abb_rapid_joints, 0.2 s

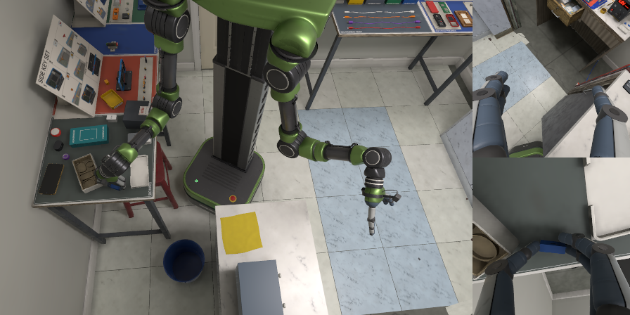R joints 1 8 93 -36 -83 -116, 543 -291 18, 0 0 -100, -40 92 0, 32, tips 0 -25 145, 12 19 145, -12 28 147. L joints 82 12 118 46 -91 89, 252 739 247, 20 61 -77, 97 -23 7, 126, tips 0 75 145, 12 -74 147, -12 -74 147. Torso joints 680. Base. Camera 818 345 1332, -44 -15 -89, -44 90 6
T_ROB_R: MoveAbsJ [0.9,8.0,92.7,-36.0,-82.9,-115.7], vmax, fine, tool0;
T_ROB_R: g_MoveTo 31.9;
T_ROB_R: Set_thumb [0.0,-25.3,144.7];
T_ROB_R: Set_index [11.5,19.5,144.6];
T_ROB_R: Set_middle [-11.5,28.1,146.9];
T_ROB_L: MoveAbsJ [81.8,11.9,118.1,46.4,-91.0,89.4], vmax, fine, tool0;
T_ROB_L: g_MoveTo 126.1;
T_ROB_L: Set_thumb [0.0,75.2,145.4];
T_ROB_L: Set_index [11.5,-74.1,146.5];
T_ROB_L: Set_middle [-11.5,-74.1,146.5];
Set_torso [679.8];
Set_base [0.0,0.0,0.0];

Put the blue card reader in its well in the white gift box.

T_ROB_R: MoveAbsJ [0.5,5.7,100.1,-38.5,-85.8,-109.4], vmax, fine, tool0;
T_ROB_R: g_MoveTo 17.2;
T_ROB_R: Set_thumb [0.0,-19.9,142.8];
T_ROB_R: Set_index [11.5,19.5,144.7];
T_ROB_R: Set_middle [-11.5,18.1,144.7];
Set_base [-0.1,0.0,0.0];
